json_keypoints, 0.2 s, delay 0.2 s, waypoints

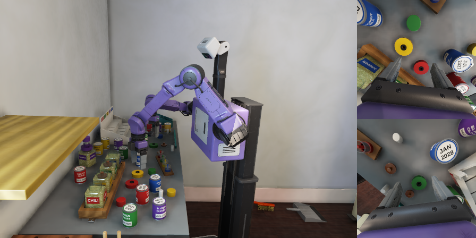R 332 -373 101, 1 2 -100, 79 -62 0, 77. L 447 30 92, 0 0 -100, -40 92 0, 77. Base. Camera 548 1180 627, -24 -94 -26, -97 24 4
{"right": {"points": [330.1, -374.7, 220.5, 293.3, -342.6, 100.6, 370.1, -402.6, 100.5]}, "left": {"points": [447.0, 29.9, 211.8, 427.7, 74.6, 91.8, 466.5, -14.8, 91.7]}, "base": [0.0, 0.0, 0.000]}

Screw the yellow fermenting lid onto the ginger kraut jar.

{"right": {"points": [308.9, -405.7, 178.5, 273.5, -372.3, 58.5, 343.6, -440.0, 58.5]}, "left": {"points": [447.4, -16.7, 189.4, 424.2, 26.2, 69.4, 471.0, -59.3, 69.4]}, "base": [-0.1, 0.0, 0.001]}
